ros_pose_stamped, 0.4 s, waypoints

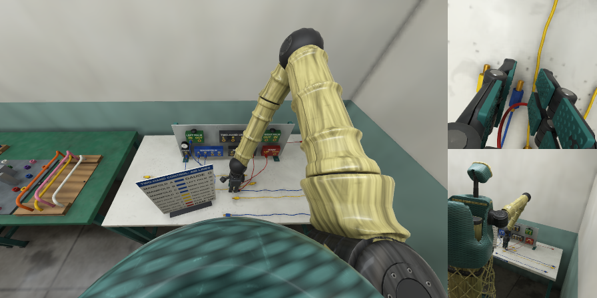R 506 -189 52, 2 6 -100, 96 -28 0, 26. Base. Head -16 49. Camera 125 -21 873, 63 -18 -75, -28 -96 0
pose: {position: {x: 0.5057, y: -0.1888, z: 0.0519}, orientation: {x: -0.798, y: -0.602, z: -0.025, w: 0.019}}
gripper: {position: 0.0261}
base: {forward: 0.0000, left: 0.0000, turn_left: 0.000}
head: {pan: -0.283, tilt: 0.853}

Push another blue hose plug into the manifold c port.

pose: {position: {x: 0.5000, y: -0.2079, z: 0.0209}, orientation: {x: -0.798, y: -0.601, z: -0.027, w: 0.019}}
